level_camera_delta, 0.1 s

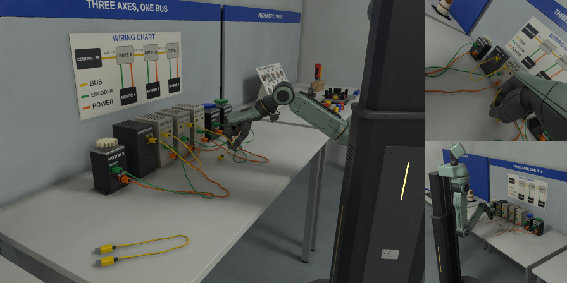R 72 413 1166, -20 97 15, -96 -22 17, 0, tips 20 48 149, 23 63 151, 8 54 75, -14 52 67. Base. Camera 521, 0 32 95, 100 0 0

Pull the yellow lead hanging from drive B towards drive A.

R495490485499522496500t501516495i502485495m500500500r500500500 B500500500
